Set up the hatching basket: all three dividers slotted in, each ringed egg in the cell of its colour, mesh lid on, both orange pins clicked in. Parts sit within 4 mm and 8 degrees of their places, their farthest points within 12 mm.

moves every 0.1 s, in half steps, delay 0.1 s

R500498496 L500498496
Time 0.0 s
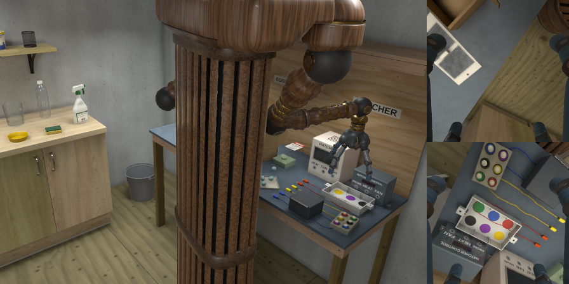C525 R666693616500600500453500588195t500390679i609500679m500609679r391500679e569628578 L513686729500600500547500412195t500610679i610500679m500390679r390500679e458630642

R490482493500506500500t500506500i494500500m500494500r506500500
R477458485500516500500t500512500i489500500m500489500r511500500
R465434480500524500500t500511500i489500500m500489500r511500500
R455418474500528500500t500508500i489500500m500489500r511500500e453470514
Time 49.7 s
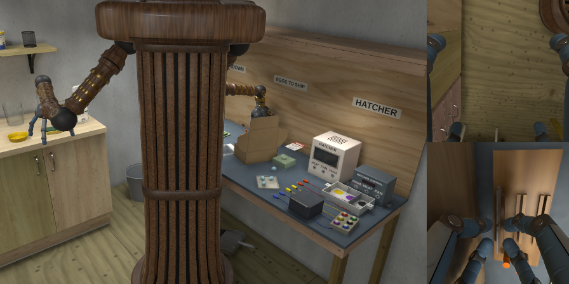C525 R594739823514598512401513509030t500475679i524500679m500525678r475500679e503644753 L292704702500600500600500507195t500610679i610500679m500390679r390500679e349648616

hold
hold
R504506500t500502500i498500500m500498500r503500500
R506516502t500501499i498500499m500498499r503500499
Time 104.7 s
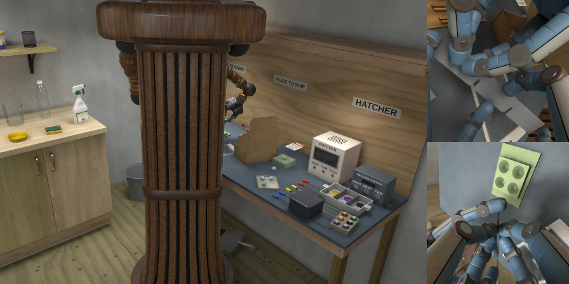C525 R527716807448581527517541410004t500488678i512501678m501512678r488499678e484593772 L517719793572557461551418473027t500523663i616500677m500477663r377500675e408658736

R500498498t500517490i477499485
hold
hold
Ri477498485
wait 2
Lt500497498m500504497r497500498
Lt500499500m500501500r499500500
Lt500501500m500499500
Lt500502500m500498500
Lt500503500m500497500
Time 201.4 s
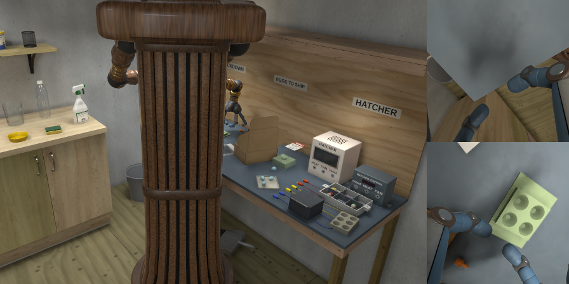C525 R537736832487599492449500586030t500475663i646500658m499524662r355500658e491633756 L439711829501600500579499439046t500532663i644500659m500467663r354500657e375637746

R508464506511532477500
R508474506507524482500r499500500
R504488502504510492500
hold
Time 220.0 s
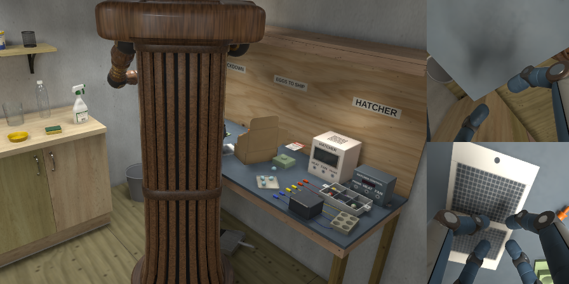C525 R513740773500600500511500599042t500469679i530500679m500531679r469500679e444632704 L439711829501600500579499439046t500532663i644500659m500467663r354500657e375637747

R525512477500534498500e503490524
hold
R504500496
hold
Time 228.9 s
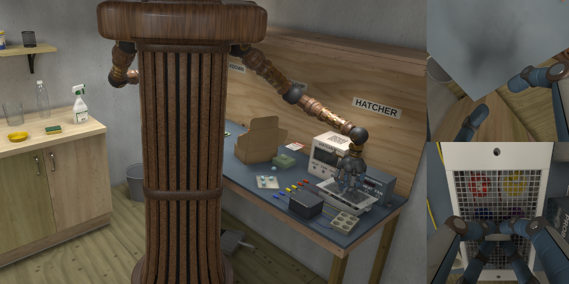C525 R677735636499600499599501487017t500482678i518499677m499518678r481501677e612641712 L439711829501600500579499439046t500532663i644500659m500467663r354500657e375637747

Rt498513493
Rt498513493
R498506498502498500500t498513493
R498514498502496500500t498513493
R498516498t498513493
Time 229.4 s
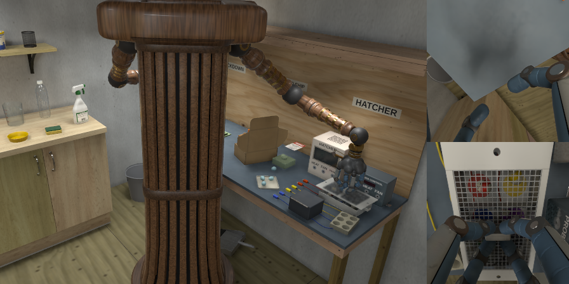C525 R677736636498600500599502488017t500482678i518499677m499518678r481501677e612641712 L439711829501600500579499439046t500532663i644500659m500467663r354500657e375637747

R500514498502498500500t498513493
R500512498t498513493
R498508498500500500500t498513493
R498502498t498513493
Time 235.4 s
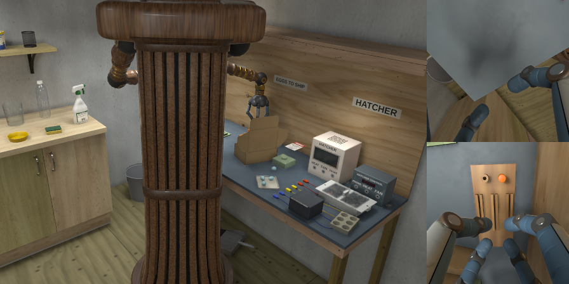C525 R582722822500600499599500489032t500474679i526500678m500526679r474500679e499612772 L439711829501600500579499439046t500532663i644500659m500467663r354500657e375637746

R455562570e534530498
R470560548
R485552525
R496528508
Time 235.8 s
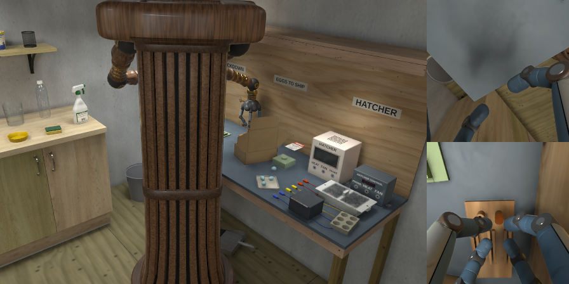C525 R573735836500600499599500489032t500474679i526500678m500526679r474500679e504618771 L439711830501600500579499439046t500532663i644500659m500467663r354500657e374637746

R500508498
hold
hold
hold
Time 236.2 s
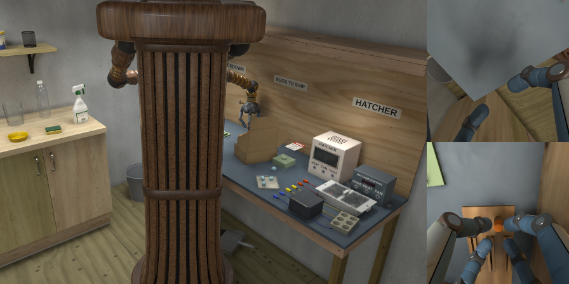C525 R573738837500600500599500489032t500474679i526500678m500526679r474500679e506620771 L439711829501600500579499439046t500532663i644500659m500467663r354500657e374637746

hold
R502498498
R502496498
hold
hold
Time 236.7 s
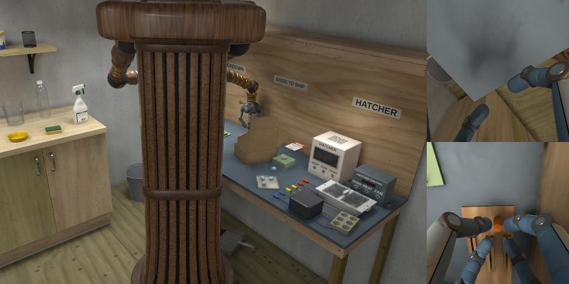C525 R573738837500600500599500489032t500474679i526500678m500526679r474500679e506620771 L439711829501600500579499439046t500532663i644500659m500467663r354500657e374637746

hold
R500510498t500501500i499500500m500498499r503500499
R500522498t500505498i494500497m500493497r508500496
R500524496t500501499i499500499m500498499r502500499
R500518496t500504498i494500497m500494497r506500497
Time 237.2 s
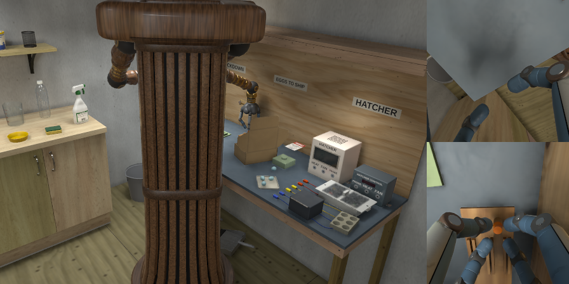C525 R573740837500600500599500489029t500476678i524500678m500524678r477500678e507622770 L439711829501600500579499439046t500532663i644500659m500467663r354500657e374637746

R500510498t500506497i490500496m500490496r509500496
Rt500508496i488500494m500488494r512500494
Ri492500496
Rt500493505i511500506m500511506r489500506
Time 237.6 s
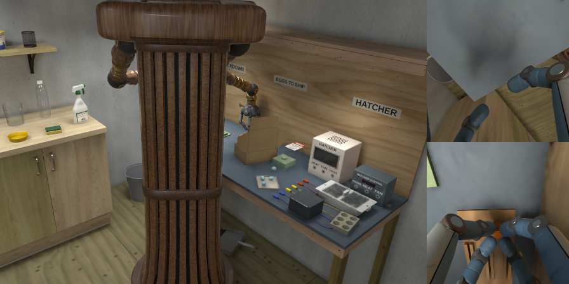C525 R573743837500600500599500489012t500483675i515500673m500514674r486500674e509623770 L439711829501600500579499439046t500532663i644500659m500467663r354500657e374637746

Rt500491505i515500508r484500508
R498498498t500490504i517500507m500514505r480500508
R500486498i507500502r492500502
R498476498t500497500i501500499r499500499
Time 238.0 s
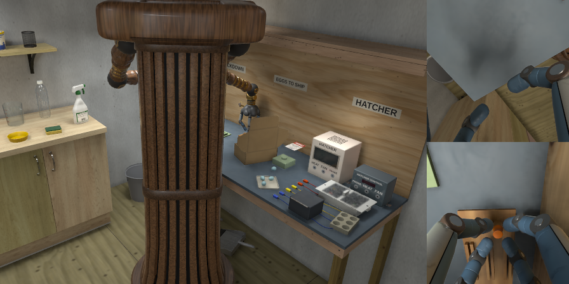C525 R573743837500600500599500489030t500475679i527500679m500524679r473500680e509623770 L439711829501600500579499439046t500532663i644500659m500467663r354500657e374637746

R498482498
hold
R502498496
hold
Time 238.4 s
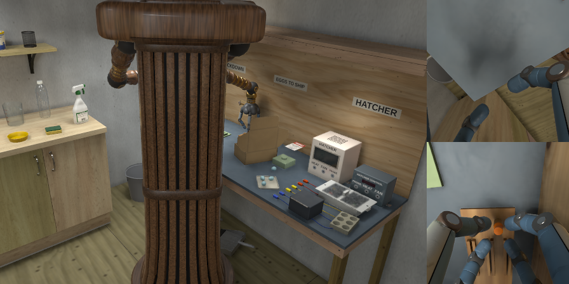C525 R573740837500600500599500489036t500472679i528500679m500528679r472500679e507622770 L439711829501600500579499439046t500532663i644500659m500467663r354500657e374637746

hold
R500504498
R500510498
R500512498e520504503
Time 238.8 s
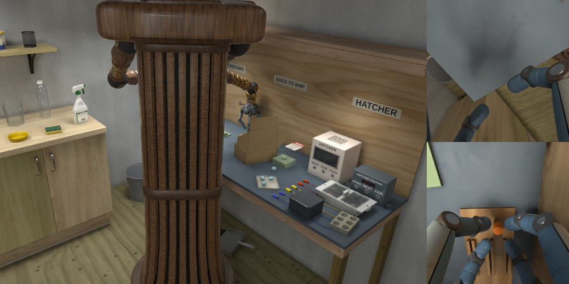C525 R573741837500600500599500489036t500472679i528500678m500528679r472500679e507622770 L439711829501600500579499439046t500532663i644500659m500467663r354500657e374637746

R500510498
R500504498
hold
hold
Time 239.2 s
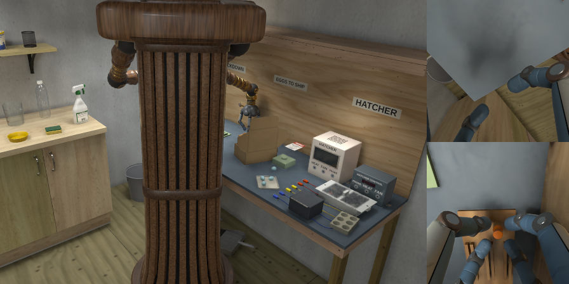C525 R573743837500600500599500489036t500472679i528500678m500528679r472500679e509623770 L439711829501600500579499439046t500532663i644500659m500467663r354500657e374637746

hold
hold
hold
R498498496
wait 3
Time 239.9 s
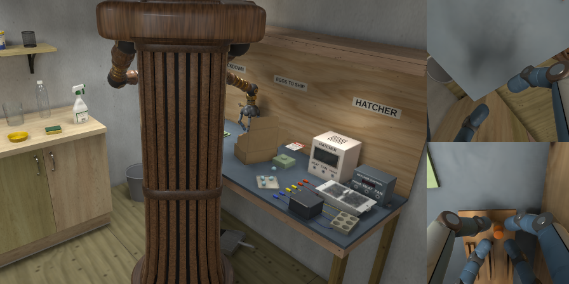C525 R573743837500600500599500489036t500472679i528500678m500528679r472500679e508623770 L439711829501600500579499439046t500532663i644500659m500467663r354500657e374637746

Rt500505500i496500500m500496500r505500500
hold
Rt500505500i496500500m500496500r505500500
Rt500505500i495500500m500495500r506500500
Rt500505500m500495500r506500500
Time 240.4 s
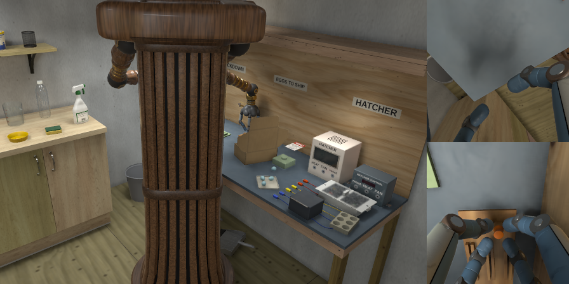C525 R573743837500600500599500489027t500478679i524500679m500524679r477500679e508623770 L439711829501600500579499439046t500532663i644500659m500467663r354500657e374637746

R500496498t500505500i495500500m500495500r506500500
Rt500505500i495500500m500495500r506500499
Rt500505500i495500500m500495500r506500499
Rt500505500i495500500m500495500r506500500
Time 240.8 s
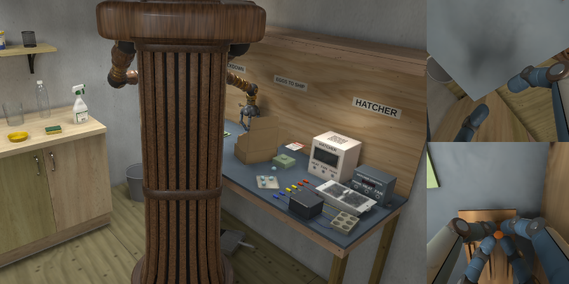C525 R573743837500600500599500489015t500484679i518500679m500519679r484500679e508623770 L439711829501600500579499439046t500532663i644500659m500467663r354500657e374637746

Rt500501499i499500499m500498499r501500499
Rt500506496i491500495m500490494r509500494
R500500498t500512492i483500489m500482489r517500488
Rt500515491i478500486m500478486r522500486
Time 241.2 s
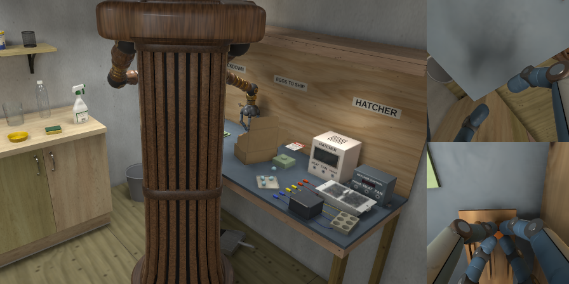C525 R573743837500600500599500489011t500486679i517500679m500517679r485500678e508623770 L439711829501600500579499439046t500532663i644500659m500467663r354500657e374637746

Ri479500487m500479487
hold
hold
R500488498
R500480498
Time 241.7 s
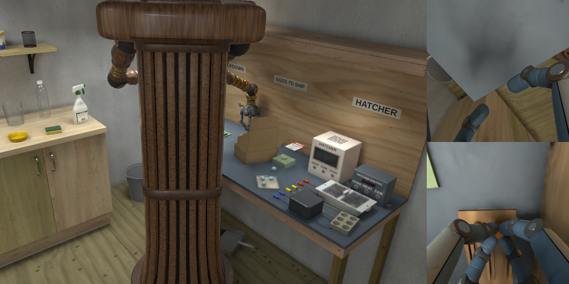C525 R573743837500600500599500489010t500486678i516500678m500516678r486500678e509623770 L439711829501600500579499439046t500532663i644500659m500467663r354500657e374637746

R500484498
R500494496
R500498496
hold
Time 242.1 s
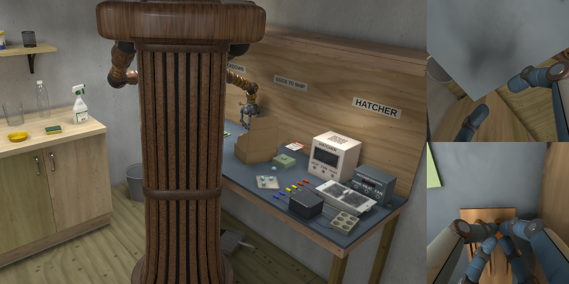C525 R573740837500600500599500489010t500486678i516500678m500516678r486500678e507622770 L439711829501600500579499439046t500532663i644500659m500467663r354500657e374637746

R500494496
R502476496
R503456490
R517440471e480472509
R528436451e476470507
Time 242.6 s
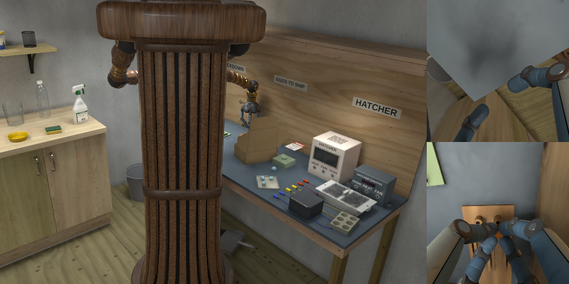C525 R573736836500600500599500489010t500486678i516500678m500516678r486500678e505620771 L439711830501600500579499439046t500532663i644500659m500467663r354500657e374637746

R543436430498498500500e482476505
R552440413e486482503
R557444405498498500500e494484504
R557448405498498500500e500486506
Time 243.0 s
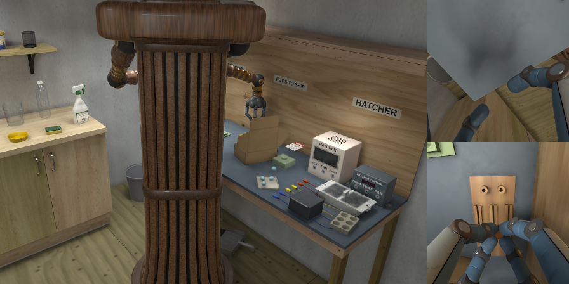C525 R582722822500600501600500490010t500486678i516500678m500516678r486500678e498613771 L439711829501600500579499439046t500532663i644500659m500467663r354500657e374637746

R557450403498498500500e508490508
R559450401498498500500e516494509
R561450401e524498509
R561452403e533494512
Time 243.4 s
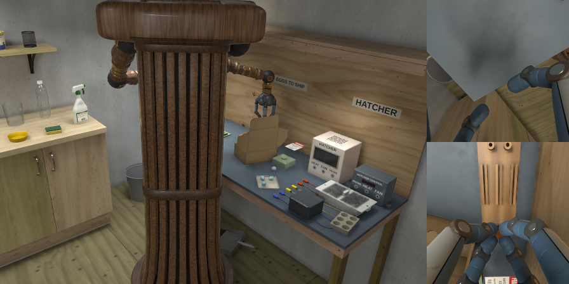C525 R594711802500600501600500492010t500486678i516500678m500516678r486500678e498610773 L439711829501600500579499439046t500532663i644500659m500467663r354500657e375637746

R561452403
R561452403498498500500
R559456403
R557458403e555502511
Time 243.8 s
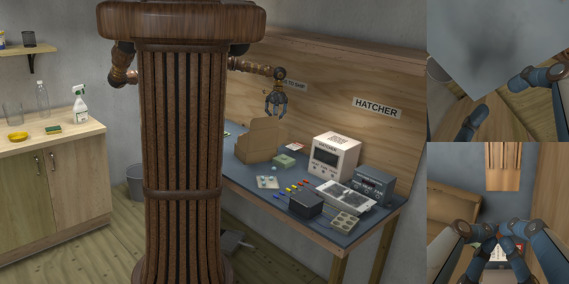C525 R608701781500600501600500493010t500486678i516500678m500516678r486500678e506610775 L439711829501600500579499439046t500532663i644500659m500467663r354500657e375637746

R557460401e561502511
R557462399e567506509
R557466397e572508506
R555468395e576510502
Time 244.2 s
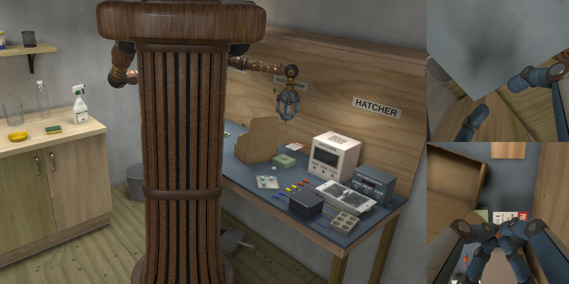C525 R620692760500600501600500493010t500486678i516500678m500516678r486500678e519611778 L439711829501600500579499439046t500532663i644500659m500467663r354500657e375637746

R553472391498498500500e580514498
R551478391500496500500e582516494
R551482389500496500500e587518488
R548486385m499479487r520500488e589522482
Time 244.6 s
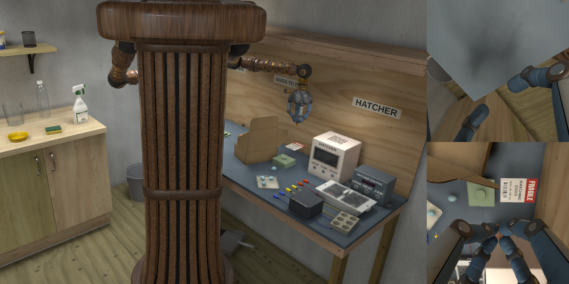C525 R632686738500600500600500495010t500486678i516500678m500516678r486500678e538613777 L439711829501600500579499439046t500532663i644500659m500467663r354500657e375637747

R546492386498496500500e589524476
R545498390e587526470
R545504390500496498500e588526464
R546510388500496498500e590526457
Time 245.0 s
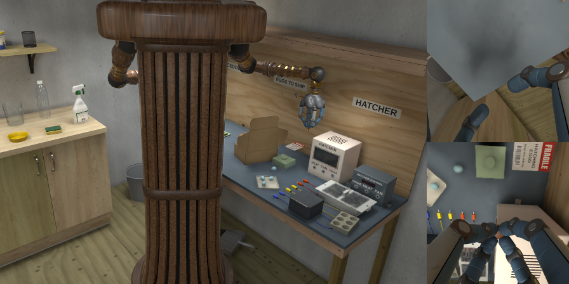C525 R643685714499600500600501498010t500486678i516500678m500516678r486500678e559618772 L439711829501600500579499439046t500532663i644500659m500467663r354500657e375637746

R546516388500496498500e588526450
R547522390500496498500e585528442
R547528392e579526440
R547534394498498498500e575526436
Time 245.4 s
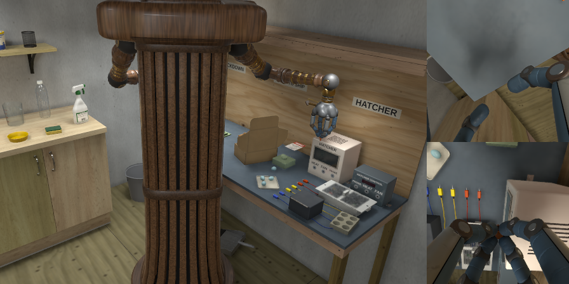C525 R654688690499600501600500501010t500486678i516500678m500516678r486500678e581624760 L439711829501600500579499439046t500532663i644500659m500467663r354500657e375637747

R549536397500496498500e571524432
R549540399500496498500e566524427
R549542399500496498500e562520425
R549544401498496498500e556518423
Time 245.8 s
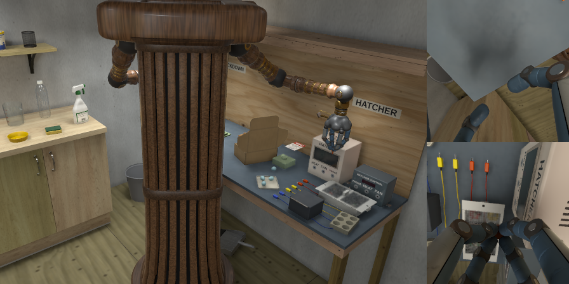C525 R665697667499600501600501503010t500486678i516500678m500516678r486500678e598629744 L439711829501600500579499439046t500532663i644500659m500467663r354500657e375637747

R551544403498496498500e554516419
R551546403500496496500i480499488m500479487e552514415
R551548401500494496500e550512411
R553548401500494496500e545508406
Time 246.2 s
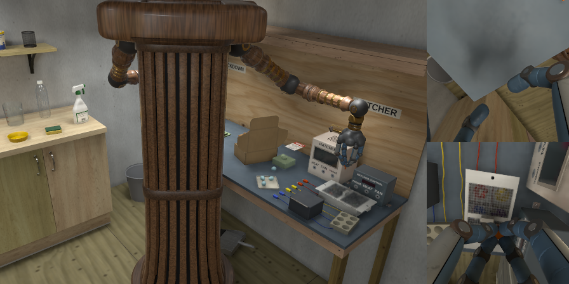C525 R677707646499600501600501507010t500486678i516500678m500516678r486500678e612632725 L439711829501600500579499439046t500532663i644500659m500467663r354500657e375637747

R555548405498494496500e541504402
R553552407498494496500e537502400
R548558416500494496500e529502400
R542560428500494496500e521504405
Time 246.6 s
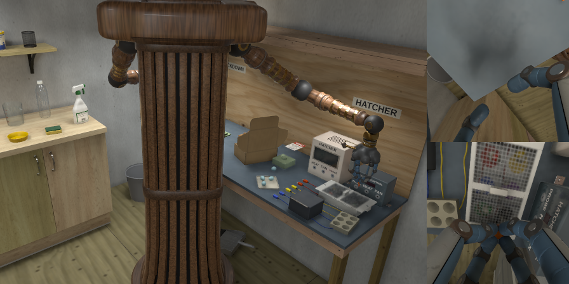C525 R689718625499600500599501511010t500486678i516500678m500516678r486500678e622633702 L439711829501600500579499439046t500532663i644500659m500467663r354500657e375637747

R530558450e510506427
R517554473498496496500
R508532492
hold
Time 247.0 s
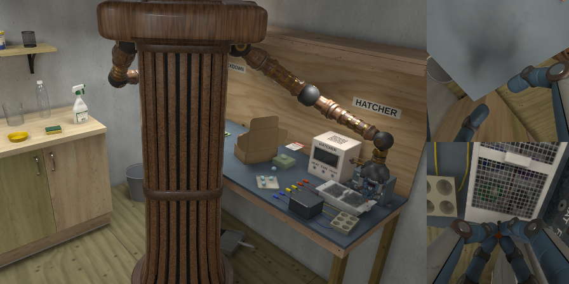C525 R695732613499600501599501515010t500486678i516500678m500516678r486500678e626634684 L439711829501600500579499439046t500532663i644500659m500467663r354500657e375637747

hold
R500498500
hold
hold
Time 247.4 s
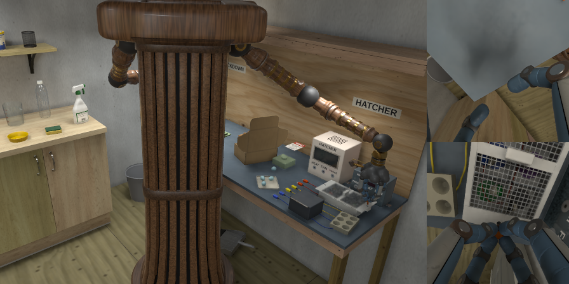C525 R696733613500600500599500515010t500486678i516500678m500516678r486500678e625634684 L439711830501600500579499439046t500532663i644500659m500467663r354500657e375637747

R500500498
R500506498
R500508498
R498508498
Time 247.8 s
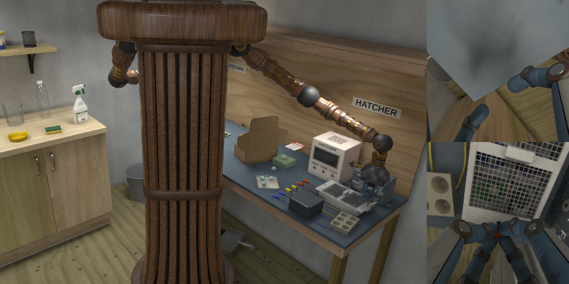C525 R696734613500600500599500515010t500486678i516500678m500516678r486500678e625635683 L439711829501600500579499439046t500532663i644500659m500467663r354500657e375637747

R498508498
R498506498
R498506498
R498506494
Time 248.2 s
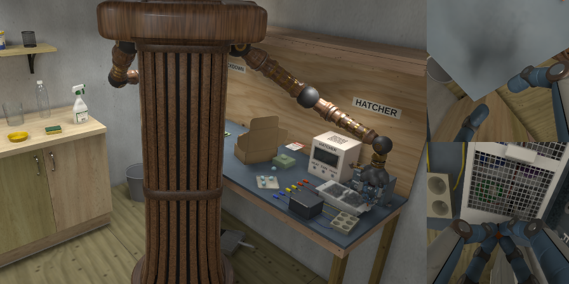C525 R696736613500600500599500515010t500486678i516500678m500516678r486500678e625635683 L439711829501600500579499439046t500532663i644500659m500467663r354500657e375637747

R498508494
R498510496
R498512496
R498498498
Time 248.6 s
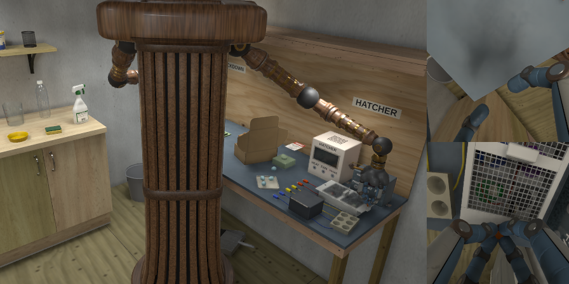C525 R696736613500600500599500515010t500486678i516500678m500516678r486500678e625635681 L439711829501600500579499439046t500532663i644500659m500467663r354500657e375637747

hold
hold
hold
hold
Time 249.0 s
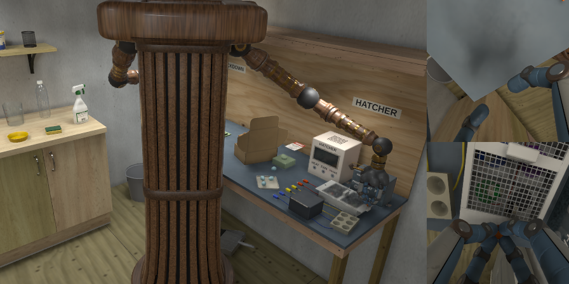C525 R696737613500600500599500515010t500486678i516500678m500516678r486500678e625636682 L440711829500600500579499439046t500532663i644500659m500467663r354500657e375637747

hold
hold
hold
R500500496
